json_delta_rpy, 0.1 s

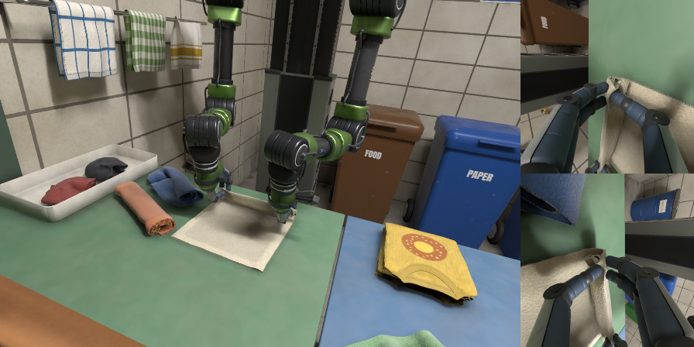R 318 -85 851, -72 1 -69, -69 0 72, 3, tips 0 -15 145, 12 5 147, -12 4 148. L 320 120 849, -72 0 -69, 69 0 -72, 3, tips 0 14 145, 12 -6 148, -12 -6 147. Base. Camera 1011 264 1273, -86 -29 -43, -36 93 8

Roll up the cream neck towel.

{"right": {"position": {"x": 3.6, "y": -0.3, "z": 0.2}, "rotation": {"roll": -0.2, "pitch": 1.6, "yaw": -0.1}, "grip": 0.00}, "left": {"position": {"x": 3.8, "y": -0.4, "z": -0.8}, "rotation": {"roll": -0.2, "pitch": 1.2, "yaw": 0.0}, "grip": 0.00}}
